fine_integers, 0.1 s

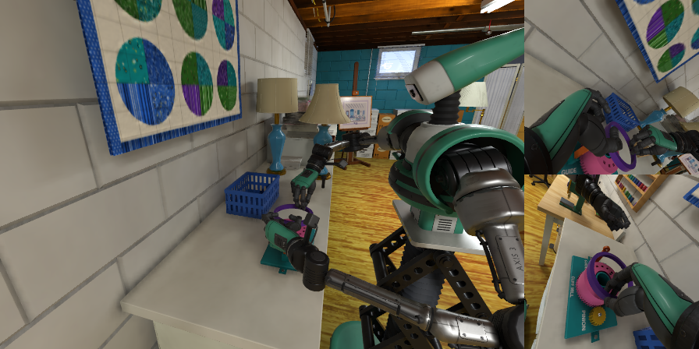R 389 -5 139, 5 10 -99, 49 86 12, 4, tips 15 38 124, 24 56 125, 6 57 125, -11 43 56, -22 42 51. L 422 192 202, 1 -100 -3, -100 -1 -2, 17, tips 17 -25 107, 17 -69 108, 6 -44 74, -10 -41 66, -22 -40 59. Base. Camera 303 800 548, 28 -90 -34, -96 -29 -1
38929,-545,13923,7911,30094,1781,383,1469,3785,12424,2424,5601,12509,633,5736,12508,-1054,4338,5572,-2203,4166,5103,42199,19161,20192,12326,-12381,12167,1677,1695,-2466,10664,1713,-6919,10765,623,-4366,7416,-1009,-4054,6621,-2181,-3958,5916,0,0,0

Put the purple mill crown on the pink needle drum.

39013,617,12295,7920,30033,1946,0,1905,6556,11167,2087,4168,11869,529,4503,11902,-1077,4372,5543,-2127,4078,5180,42183,19074,20158,12324,-12386,12170,1674,1664,-2500,10676,1711,-6930,10769,624,-4373,7356,-1010,-4046,6580,-2134,-3963,5856,6,4,1
